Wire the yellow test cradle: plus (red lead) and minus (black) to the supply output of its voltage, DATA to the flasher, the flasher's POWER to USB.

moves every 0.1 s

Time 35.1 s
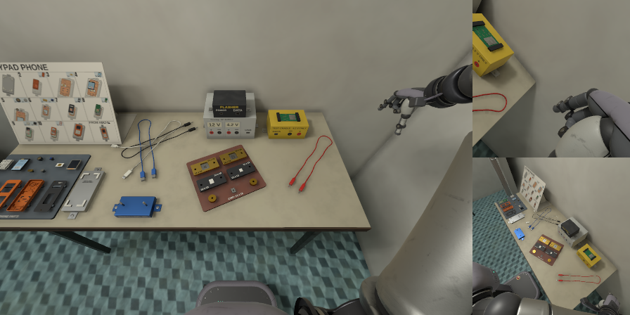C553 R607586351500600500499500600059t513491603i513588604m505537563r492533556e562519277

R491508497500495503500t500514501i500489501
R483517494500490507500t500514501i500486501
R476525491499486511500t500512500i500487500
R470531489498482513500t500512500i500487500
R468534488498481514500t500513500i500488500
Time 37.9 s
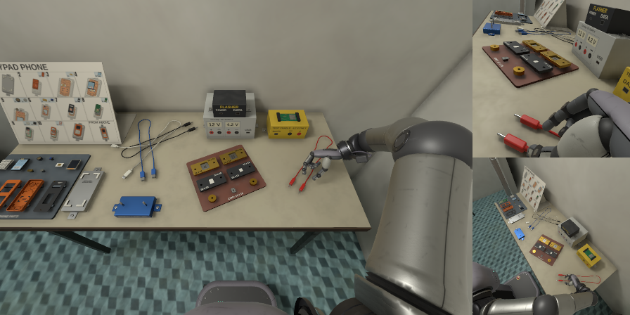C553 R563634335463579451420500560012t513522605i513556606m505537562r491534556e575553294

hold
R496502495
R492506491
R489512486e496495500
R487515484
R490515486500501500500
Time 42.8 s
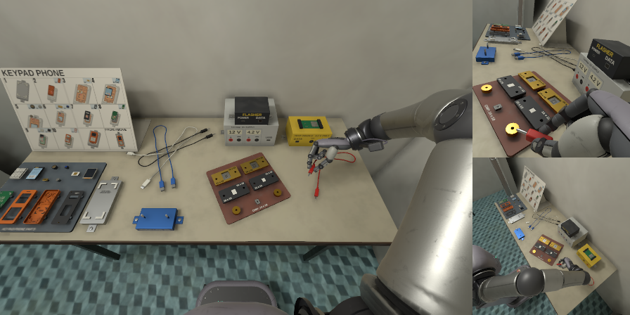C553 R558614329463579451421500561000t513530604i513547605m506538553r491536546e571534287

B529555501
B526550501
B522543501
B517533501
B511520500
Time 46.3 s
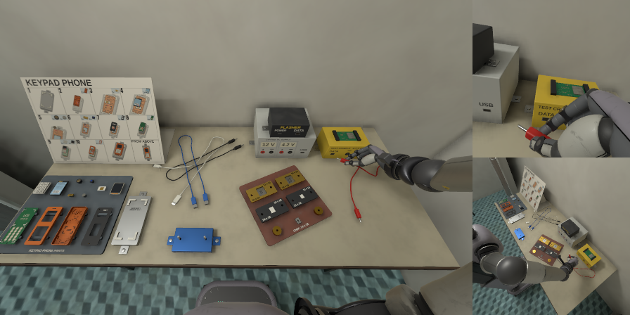C553 R590617338444579526541500591000t515530604i513547605m506538553r491536546e587526264

R516508502500524500500e499500501
R517509503500524500500t499521491e493499510
R517511503500524500500
R517511504500524500500
R517512503500524499500
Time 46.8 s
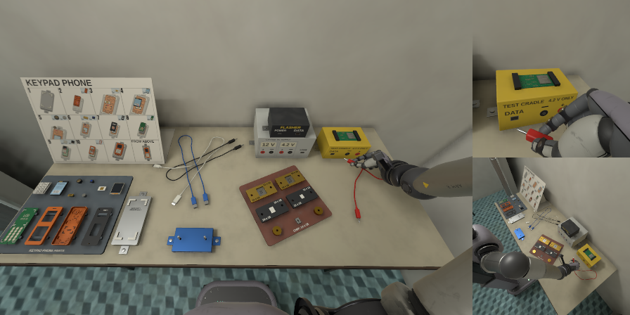C553 R597622340455578543569500572000t512530604i513547605m506538553r491536546e584526268

R517512503500524499500
R517513503500524499500
R517513504500524500500t504521491
R517514504500524500500
R518514504500524500500e464517537
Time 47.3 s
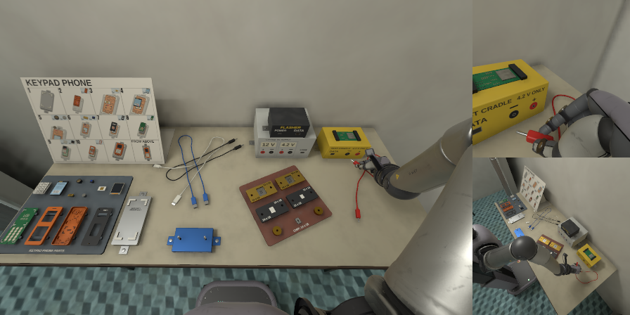C553 R605628342472579555589500545000t511530604i513547605m506538553r491536546e574529281

R518514503500524499500e443527548
R518513503500524499500e423542555
R515513505500524499500e413557552
R513512507501523500500e422564540
R511511506501520500500e444554524
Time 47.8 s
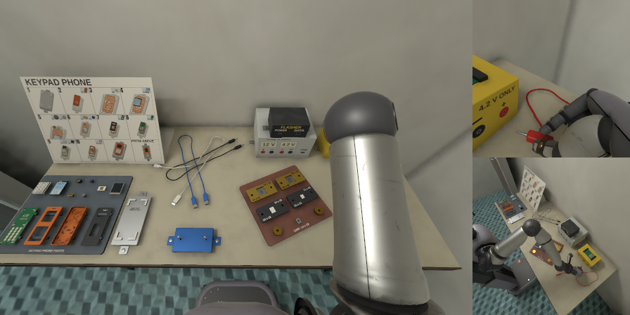C553 R614634343493579561599500512000t511530604i513547605m506538553r491536546e546545300

R509508504501516500500e466540513
Rt505521491
R502501500
R500500499500502499500
hold
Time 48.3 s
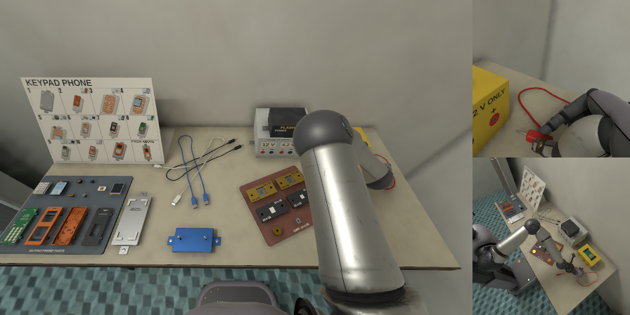C553 R616636344500579562600500501000t512530604i513547605m506538553r491536546e537556303

hold
hold
R499498503500502500500
R498498507500503500500e495502500
R496498512500506500500e491505500
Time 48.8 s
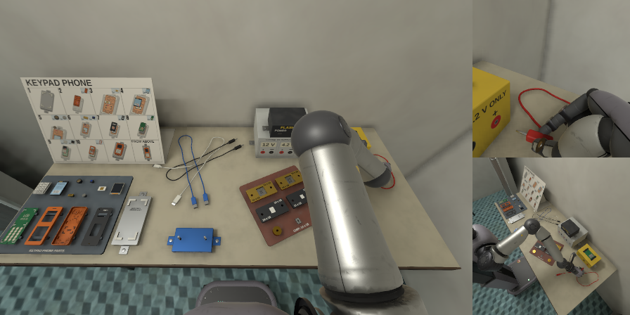C553 R616636346501579562600500498000t512530604i513547605m506538553r491536546e536556303

R496498515499508500500e489506500
R496498515499508500500e491505500
R497497513500507500500e495503500
Re497502500
Rt505521491
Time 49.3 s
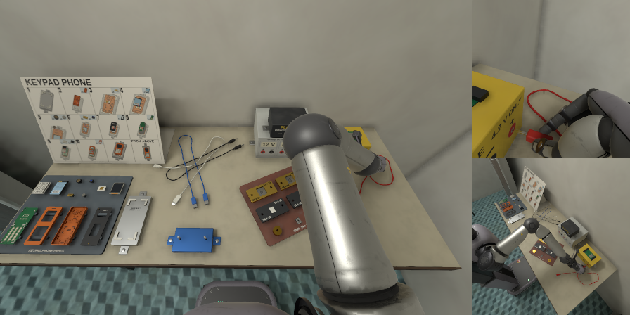C553 R615635351507579561599500489000t512530604i513547605m506538553r491536546e533558303

hold
hold
hold
R499499500
R499500501
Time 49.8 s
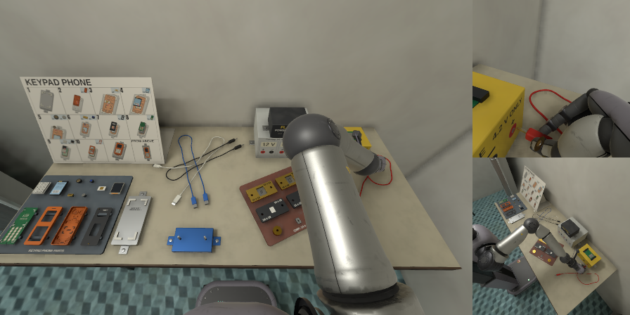C553 R615635351507579561599500489000t514530604i513547605m506538553r491536546e533558303

R499500503e499505501
R499500503e498505501
R498499504e499505501
R498499503e498502500
Re499502500
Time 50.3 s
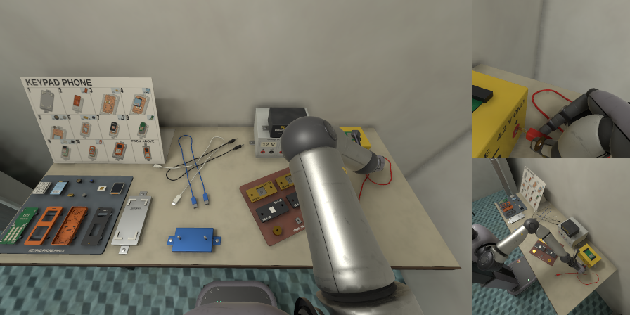C553 R615636353507579561599500489000t514530604i513547605m506538553r491536546e532559304

R499499503
hold
hold
hold
R499499498
R499499495
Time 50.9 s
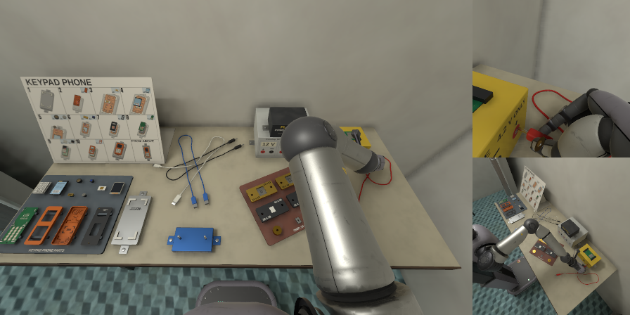C553 R615635353507579561599500489000t514530604i513547605m506538553r491536546e532559304

R499499494
hold
R499498497
hold
hold
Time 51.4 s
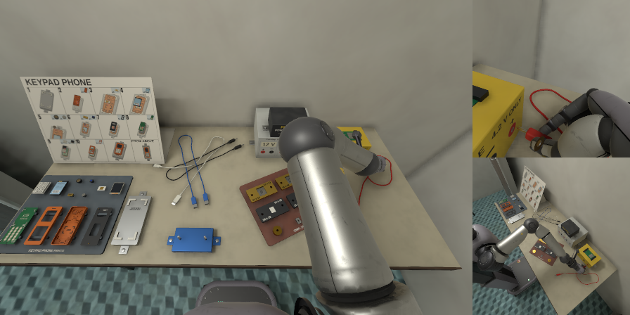C553 R615635351507579561599500489000t514530604i513547605m506538553r491536546e531560303

R500499500498493500500
R500498500496487500500e507499501
R501498500496487500500
R500499499
Rt501521491
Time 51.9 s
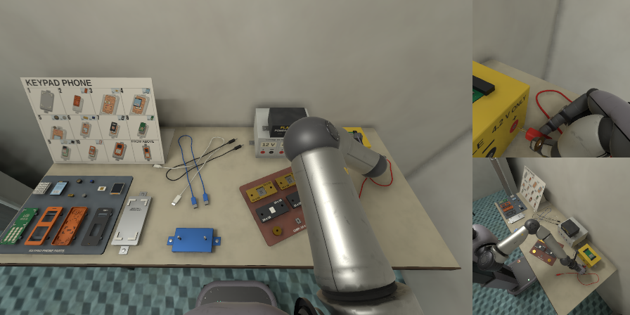C553 R615636351499581558600500502000t514530604i513547605m506538553r491536546e533560304

hold
hold
R499498500
hold
R499498502
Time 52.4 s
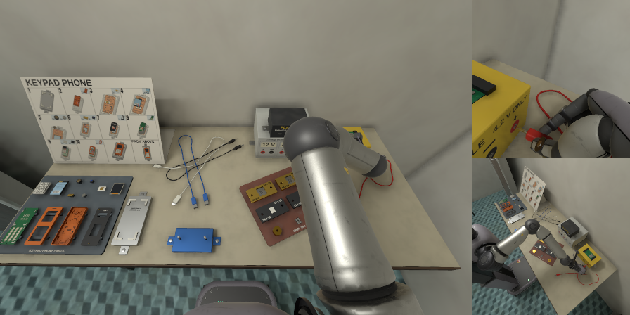C553 R615636351499581558600500502000t513530604i513547605m506538553r491536546e534560304

R499498503
R499498504
R499499503
R499499502
hold
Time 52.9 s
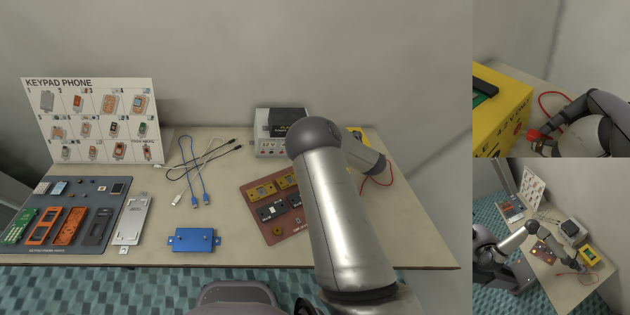C553 R615636353499581558600500502000t513530604i513547605m506538553r491536546e534559304

hold
R498499504t503525488i505474486
R498499506t505531484i507469481
R497499508t505531483i507468480
R497499508t505531483
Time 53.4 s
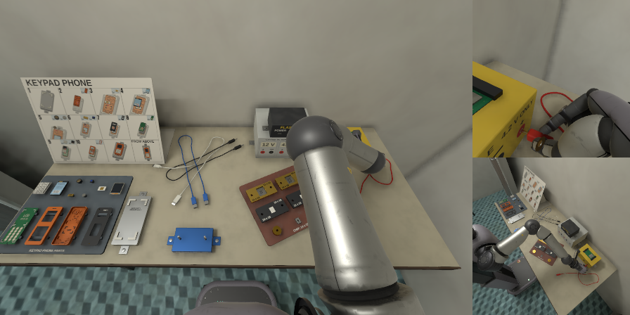C553 R615635354500582558600500501000t513531604i513547605m506538553r491536546e535559304

R496500507
R497500506
hold
hold
hold
R498499503t502517493i503482492
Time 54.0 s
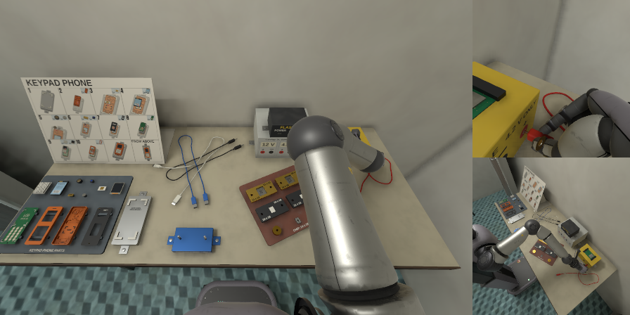C553 R615636355500582558600500501000t513531604i513548605m506538553r491536546e535559304

R498499502t500499500i500499500
Rt500498500i499501500
R498499501t500497500i498502500
R499500496501500500500t501497500i499503499
R500500490t500496500i499504499m500500502r500499502
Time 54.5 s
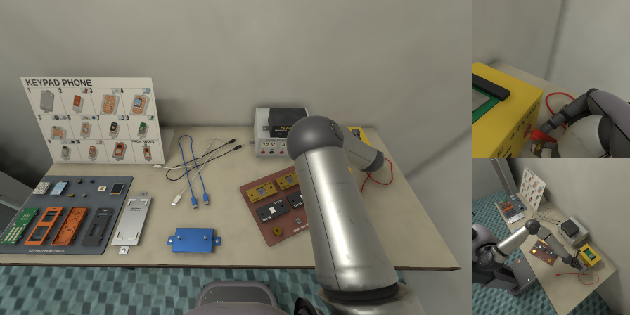C553 R615636355499581558600500502005t513527604i513551606m506538553r491536546e535559304

R500500487502501500500i499504499m500500503r500499504
R500500486503500500500i500502500m500499505r500499504
R499501486m500500503r500499505
R499500487503500500500m500498504r500499505
R499500491m500499503
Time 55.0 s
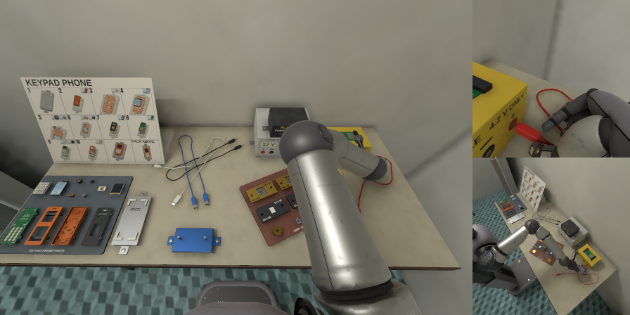C553 R615636350499579561600500501009t512525604i513555605m506537558r492534553e532562304

Rm500500504r500500502
Rm500500502r500500501
Rm500500502
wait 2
R498499499t500503501i500495500
R497500499
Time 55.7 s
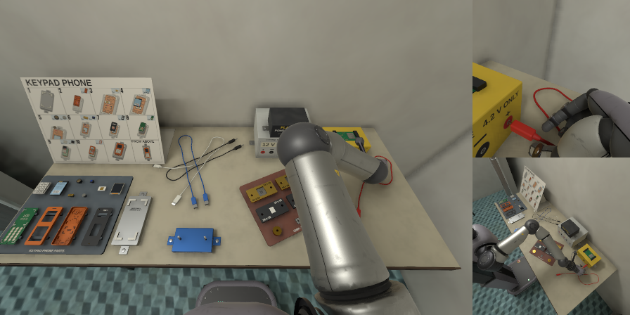C553 R615636349499579562600500501007t512525604i513554605m506536562r492534555e531563304

Rt500504500i500495500
R498500499t500506500i501495500
Ri501495500
Rt500505500i501495500
R499499501t500505500i500495500
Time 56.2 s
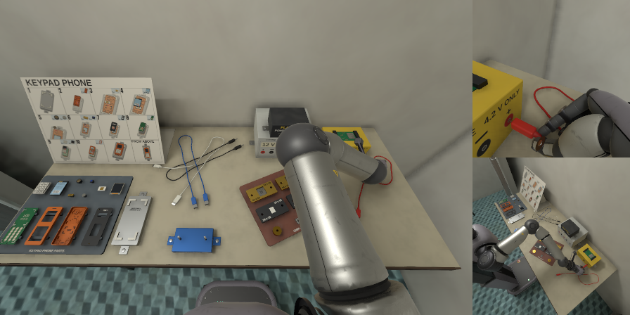C553 R614637349499579562600500501000t513532605i514546606m506536562r492534555e531563304

R499499504t500506500i501494499
R500500506t500507499i501493498
R499500507t501507499i501496499
R498500508t503509497i501491497m500501499
R497500509t504515494i502486494m500500498r500500498
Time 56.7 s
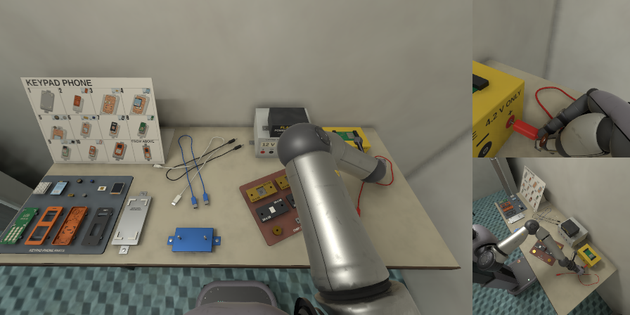C553 R615637350500579561600500501000t509535605i514544606m506536562r492534555e531564304

R496500511t505518492i503481492m500500497
R495500513r500500497
R493500515m500500497
R494501513m500500497r500500498
R494501512500499500500i502482492r500500498
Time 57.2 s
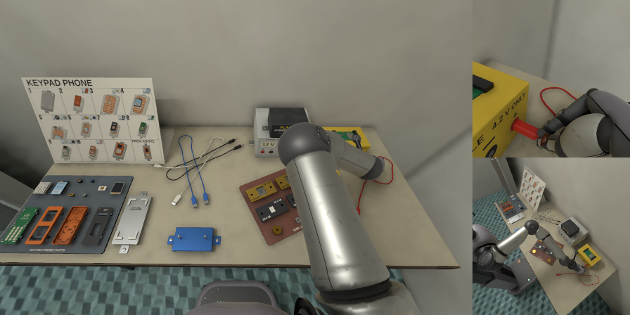C553 R615637352501579561600500499000t509537604i515543606m506536558r492534552e532563305

Rt505516494m500500497r500500498
Rr500500498
Rm500500497r500501498
Rm500501498r500501498
hold
R495501509t506513495i503485494
R497500506t505502499i501496498m500499504r500499503
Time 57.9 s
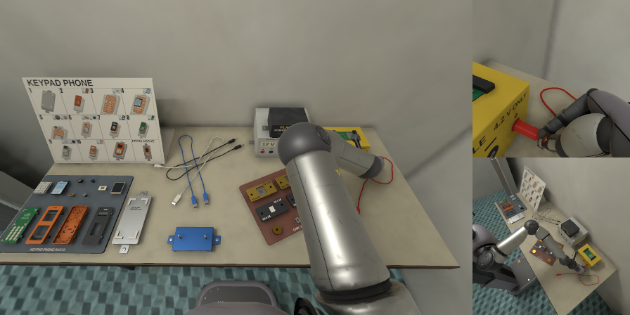C552 R614637353501579561600500499000t508537604i514543606m506537553r492535548e531563305

R498500503t504489501i499508500m500498506r500499506
R499499501t504485500i499512499m500499507r500499507
R500499500t503485500i499513499m500500503
R500499499t501492500i499513500m500500502
R500495497t500498500i499510500m500500502
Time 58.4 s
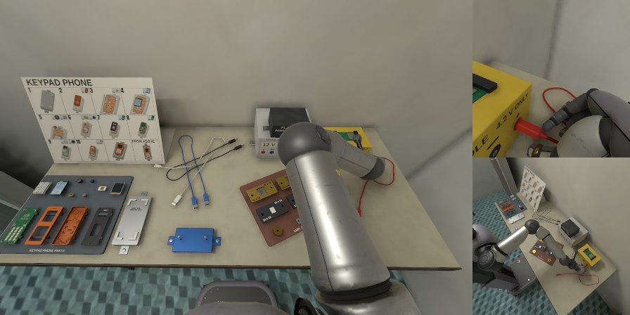C553 R615637351500579561600500500012t513522604i513557605m506536560r492533555e532563304

R500490494i500501500
R499480489500498500500i500497501m499501501
R499469480500496500500
R498466476500491500500
R498473476500485500500
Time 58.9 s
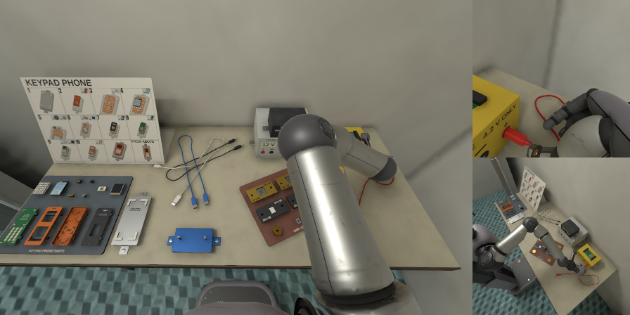C553 R615628346497579561600500505012t513522604i513558606m505536562r492533556e530557303

R498483481500480500500
R498490485500477500500
R498493488500476500500
R498496489500476500500
R498497490500476500500
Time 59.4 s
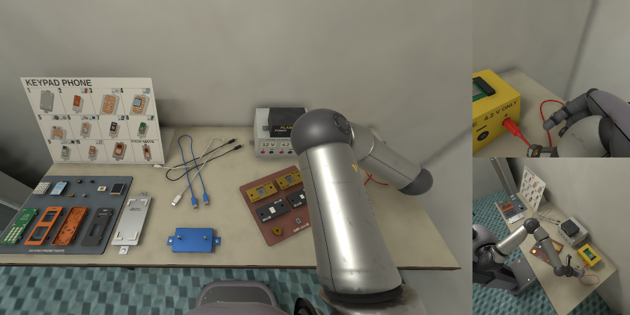C553 R613624340478579557594500535012t513522604i513557606m505536562r492533556e537555303

R498497491500476500500
R498497491500476500500
R497498491500476500500
R497498491501476500500
R497499491501476500500
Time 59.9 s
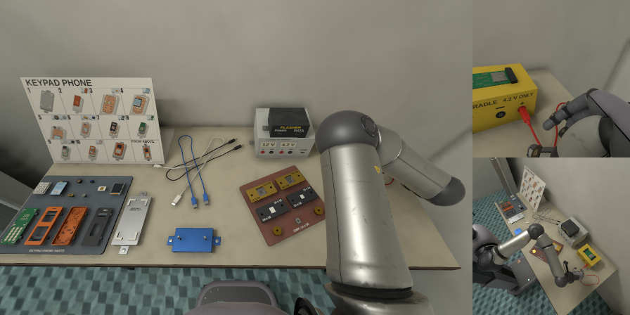C553 R612623336460579546576500565012t513522604i513557606m505536562r492533556e548556303

R498499491500476500500
R498499491500476500500
R498499491500476500500e523510497
R497500491500476500500e522512497
R497501491500477500500e520514497
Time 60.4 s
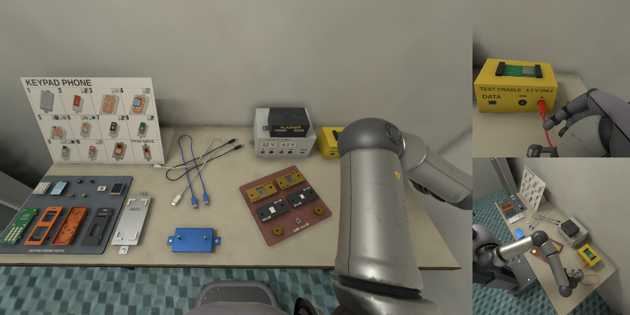C553 R611623332447579530549500587012t513522604i513557606m505536562r492533556e558559302

R497501492500477500500
R497501492500476500500
R497502492500476500500e524503492
R497502492500476500500e523500491
R496502492500476500500e523497490
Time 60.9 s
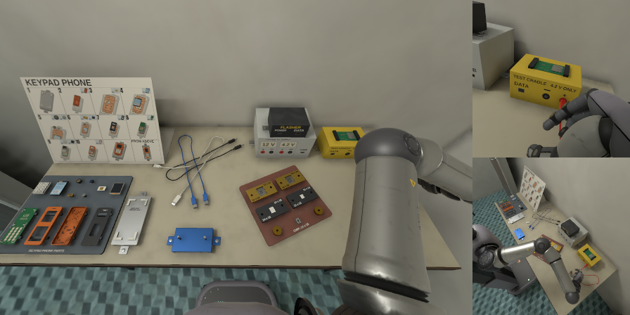C553 R610624328439579510516500599012t513522604i513557606m505536562r492533556e567562300

R496503492500476500500e521499490
R496503492500476500500e523499489
R496504492500477500500e520501490
R496504493500477500500e519502490
R495504493500477500500e518502490
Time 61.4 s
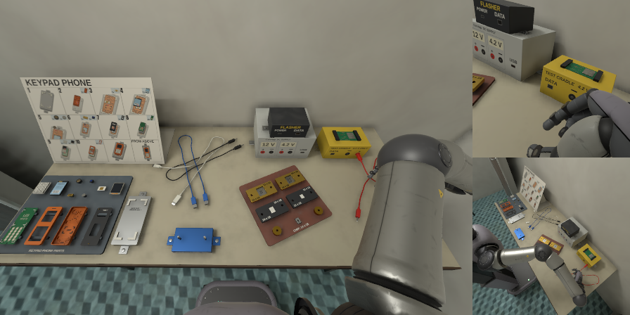C553 R608626324439579489482500598012t513522604i513557606m505536562r492533556e575562296

R495505493500476500500e516504490
R495505492500476500500e515506491
R496505492500476500500e515508491
R496505492500476500500e513510492
R495505492500476500500e511510493
